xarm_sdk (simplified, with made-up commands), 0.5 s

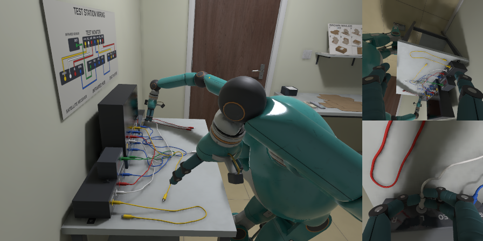R 615 -551 34, 19 9 -98, -10 99 7, 4, tips 0 -12 130, 12 9 130, -12 9 132. L 350 386 298, 12 -41 -90, 96 26 1, 126, tips 0 75 145, 12 -74 147, -12 -74 147. Base. Camera 418 820 613, -1 -92 -38, -100 0 4
right.set_servo_cartesian([614.9, -550.5, 33.9, 175.9, 11.7, -175.0])
right.set_gripper_position(27)
right.move_thumb(0.0, -12.2, 129.7)
right.move_index(11.5, 8.8, 130.5)
right.move_middle(-11.5, 9.1, 131.8)
left.set_servo_cartesian([350.2, 386.0, 298.4, 179.5, 25.3, 105.0])
left.set_gripper_position(850)
left.move_thumb(0.0, 75.1, 145.4)
left.move_index(11.5, -74.0, 146.6)
left.move_middle(-11.5, -74.0, 146.5)
base.move(0.0, 0.0, 0.0)

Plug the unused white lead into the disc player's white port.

right.set_servo_cartesian([628.5, -550.5, 34.7, 176.0, 11.7, -175.0])
right.set_gripper_position(0)
right.move_thumb(0.0, 1.8, 120.3)
right.move_index(11.5, -1.8, 123.9)
right.move_middle(-11.5, -4.8, 123.4)
